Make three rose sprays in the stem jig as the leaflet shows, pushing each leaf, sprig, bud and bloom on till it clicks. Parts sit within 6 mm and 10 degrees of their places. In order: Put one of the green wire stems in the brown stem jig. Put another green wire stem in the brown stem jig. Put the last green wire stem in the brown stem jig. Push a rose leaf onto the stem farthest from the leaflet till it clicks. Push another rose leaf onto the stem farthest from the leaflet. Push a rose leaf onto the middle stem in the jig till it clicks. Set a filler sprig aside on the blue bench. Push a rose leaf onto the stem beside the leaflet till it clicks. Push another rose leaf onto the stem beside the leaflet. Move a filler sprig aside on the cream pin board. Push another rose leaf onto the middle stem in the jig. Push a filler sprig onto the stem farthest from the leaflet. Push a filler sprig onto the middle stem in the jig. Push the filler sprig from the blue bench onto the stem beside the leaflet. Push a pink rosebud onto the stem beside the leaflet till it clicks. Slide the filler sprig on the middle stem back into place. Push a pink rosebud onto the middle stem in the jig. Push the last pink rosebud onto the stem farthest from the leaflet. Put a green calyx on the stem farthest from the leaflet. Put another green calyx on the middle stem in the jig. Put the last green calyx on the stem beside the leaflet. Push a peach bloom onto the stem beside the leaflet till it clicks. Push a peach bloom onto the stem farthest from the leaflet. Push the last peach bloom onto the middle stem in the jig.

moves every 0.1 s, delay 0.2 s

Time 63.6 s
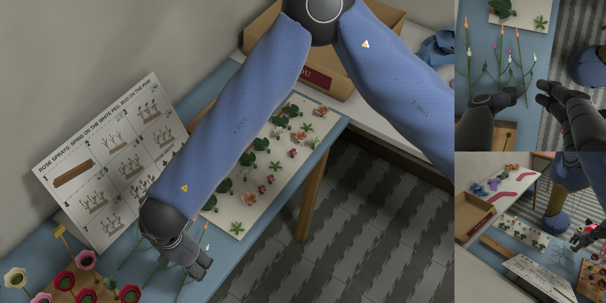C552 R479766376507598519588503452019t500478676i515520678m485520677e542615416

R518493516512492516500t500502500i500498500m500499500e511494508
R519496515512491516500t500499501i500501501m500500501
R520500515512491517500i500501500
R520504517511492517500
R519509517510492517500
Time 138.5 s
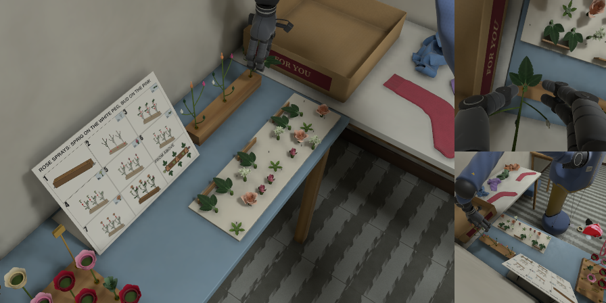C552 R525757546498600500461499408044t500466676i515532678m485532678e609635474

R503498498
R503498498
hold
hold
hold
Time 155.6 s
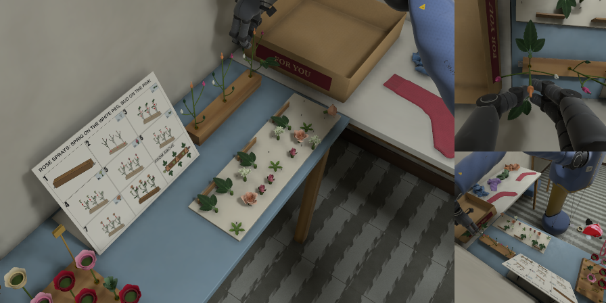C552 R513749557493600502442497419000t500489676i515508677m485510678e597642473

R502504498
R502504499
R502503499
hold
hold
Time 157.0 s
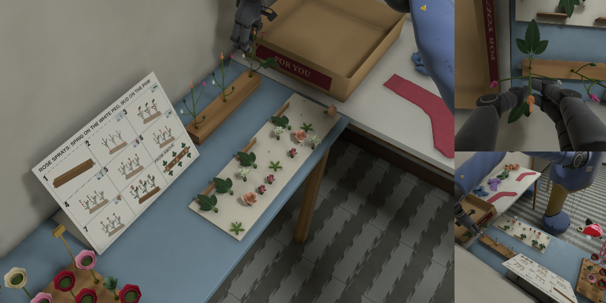C552 R513752557493600502442497419000t500489676i515508677m485511678e597644474

Rt500494500i500507500m500506500
Rt500486500i500515500m500513500
Rt500481500i500520501m500518500
Ri500517501
hold
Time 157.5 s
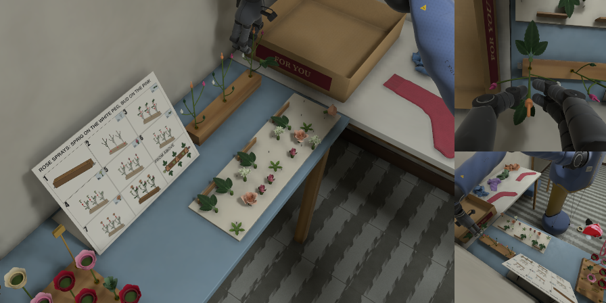C552 R513752557493600501442497419025t500475676i515522677m485523678e597644474

Rm500504500
Ri500502500
R501498498
R499498498
R497498497
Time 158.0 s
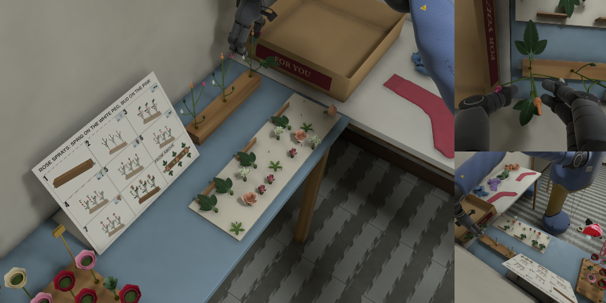C552 R513752557493600501442497419043t500466676i515532678m485532678e597644474

R493498497
R491497497
R493497498
R495497499
R496498500
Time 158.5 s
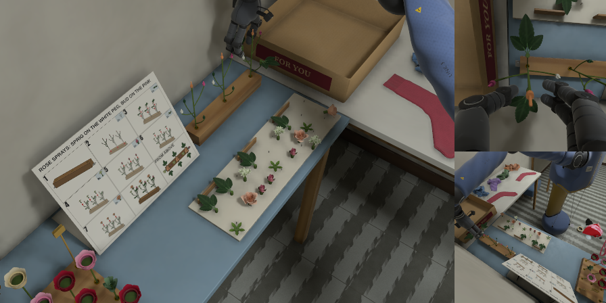C552 R510752556494600501442497419044t500466676i515533678m485532678e593645473

R497498500
R498498500
hold
R501498498
hold
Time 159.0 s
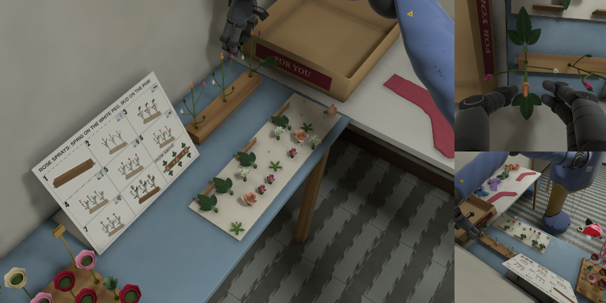C552 R507752557494600501442497419044t500466676i515533678m485532678e589646472

hold
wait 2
R502497497
R503495496
R503492493
R502490490
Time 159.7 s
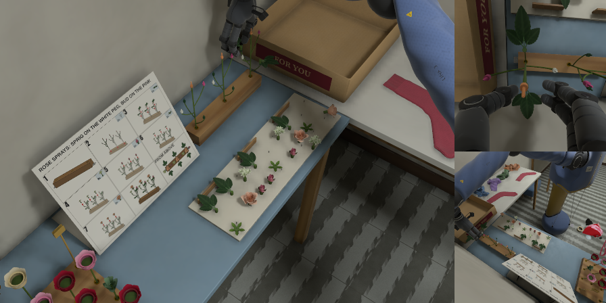C552 R507751557494600501442497419044t500466676i515533678m485532678e590646472

R497491488
R494494488
R493497490
R495498493
hold
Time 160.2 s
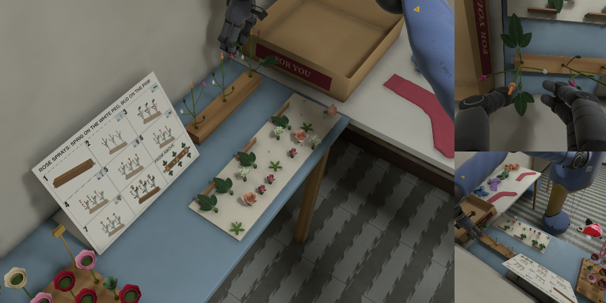C552 R505748552493600502442498419044t500466676i515533678m485532678e591643471

hold
hold
hold
hold
hold
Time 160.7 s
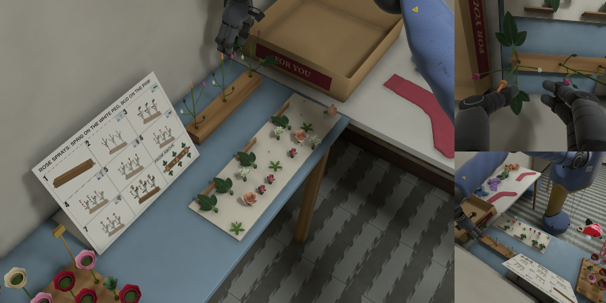C552 R504748551493600502442497419044t500466676i515533678m485532678e591643471

R501499498
R501500498
R501502498
R501503499
R501502499
R500501499
R500501499t500499501
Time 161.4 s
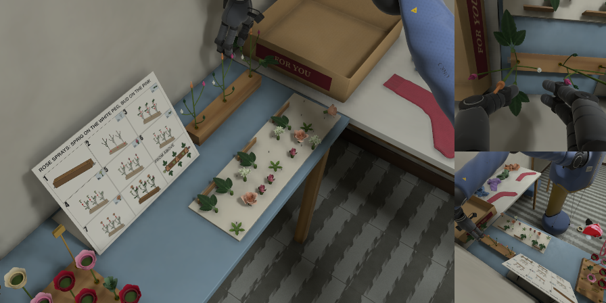C552 R504750552494600502442497419044t500466676i515533678m485532678e590644471

R501501499
hold
hold
hold
R501501498
R500501498
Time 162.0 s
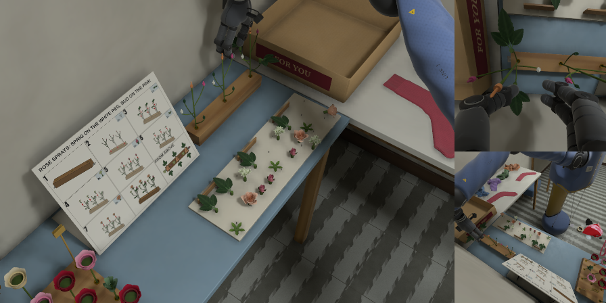C552 R503750552494600502441498419043t500467676i515533678m485532678e589644471

R501501499
R502501500500500501500t500499501
R503501500
R504501498t500498501
R503501496
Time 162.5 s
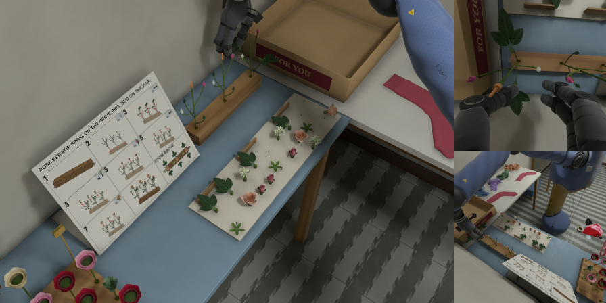C552 R503750552494600503441498419043t500467677i515533678m485532678e589644471

R501501496
R500500498
R501499499
R502497499t500499500
R502495499
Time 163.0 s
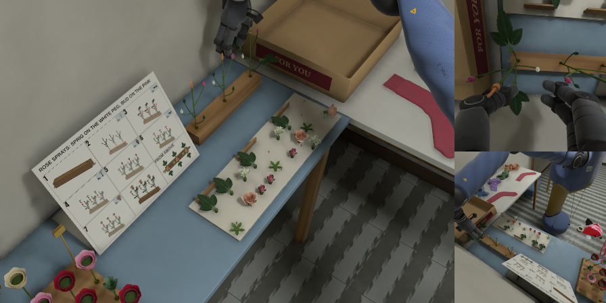C552 R503750552494600502441498419045t500465677i515533678m485532678e590644471

R502494498
Rt500501500
hold
hold
R502498499
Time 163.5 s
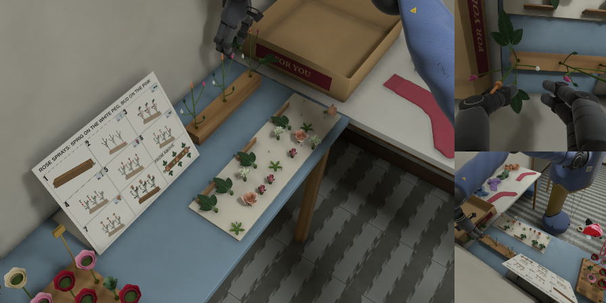C552 R503749552493600502441498419045t500465677i515533678m485532678e590643471

hold
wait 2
R503499498
R503501498
R503502498
R503503498
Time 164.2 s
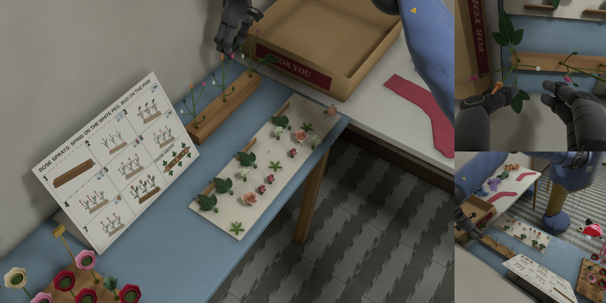C552 R503749552493600502441498419044t500466677i515533678m485532678e590643471

R502502499
hold
hold
R502499498t500500499
hold
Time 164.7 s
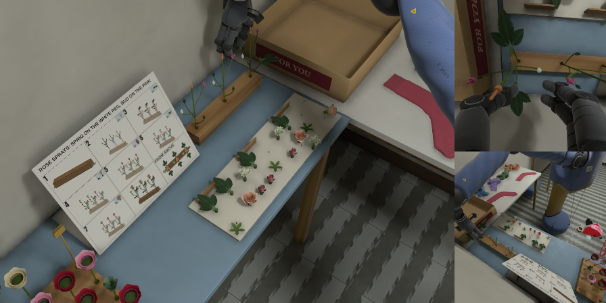C552 R504750552493600502441498419044t500466677i515533678m485532678e590644472

hold
hold
R502499498
hold
R502500498t500500501
hold
Rt500499501
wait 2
R501500498
R500500498
R501500499
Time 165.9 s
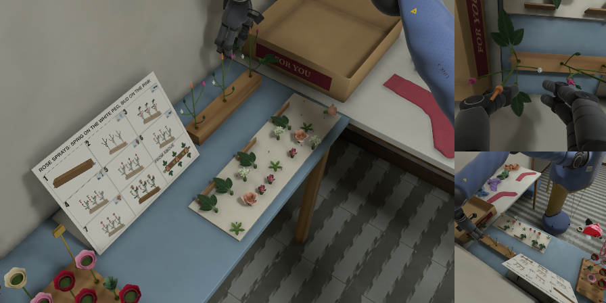C552 R503751552493600502441498419043t500467676i515533678m485532678e590644472

R503500501t500498501
R504500500
R505500497
R503500495
R501500495
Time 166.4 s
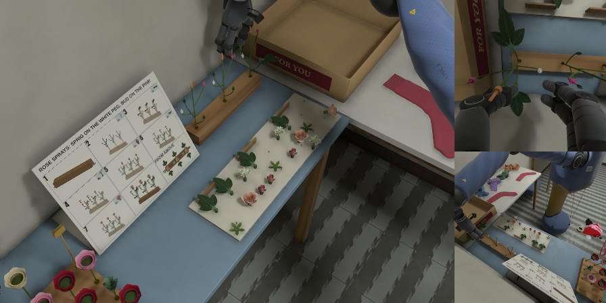C552 R504751552493600502441498419044t500466677i515533678m485532678e591644472

R500500497
R501499499
R502497500t500499500
R502494499
R502493498
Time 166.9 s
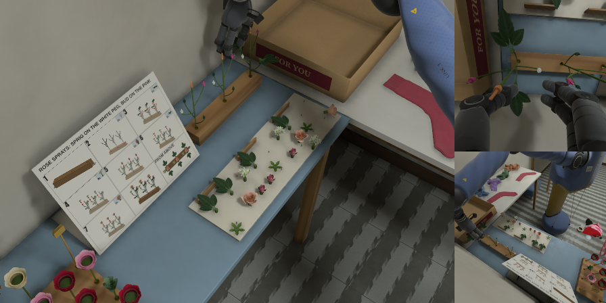C552 R504750552493600502441498419045t500465677i515533678m485532678e590644471

R502492498t500501500
hold
hold
hold
hold
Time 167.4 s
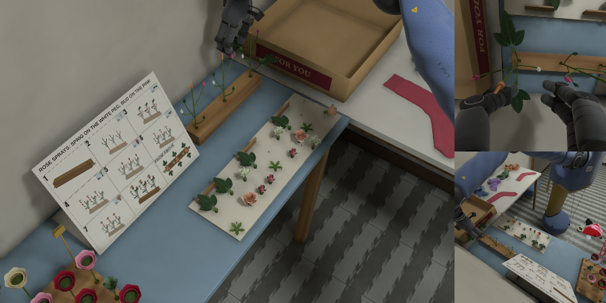C552 R504748552493600502441498419044t500466677i515533678m485532678e590643471

hold
R500494499t500505500i500496500m500496500
R497488500t500513500i500488500m500488500
R493479500500497500500t500513500i500488500m500488500
R491472497500493500500t500512500i500488500m500488500
R492465484500485500500i500494500m500495500
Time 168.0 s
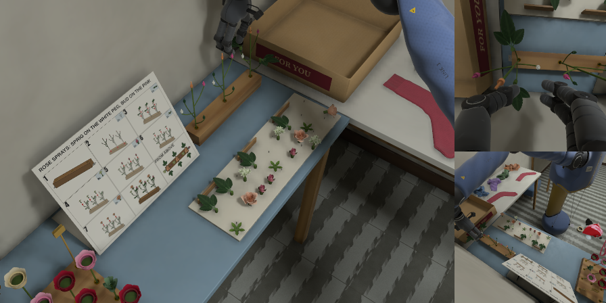C552 R502746553493600502442498419030t500474677i515526678m485526678e587642469

R496463470500478500500t500502500i500499500m500499500
R499464459500475500500t500504498i500497499m500497499
R500468454500475500500t500501500i500498500m500497500
R499475451499474500500
R498483450499474500500i500499500
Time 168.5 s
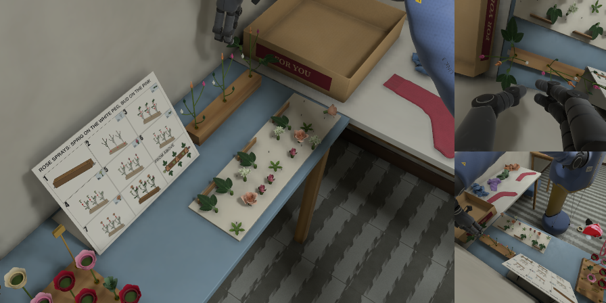C552 R499729540493600500472498404013t500483676i515518678m485518678e592624463

R498490449499473500500t500499500
R499496447499472500500
R500502447499472499500
R499508446499472499500
R498514448498472500500
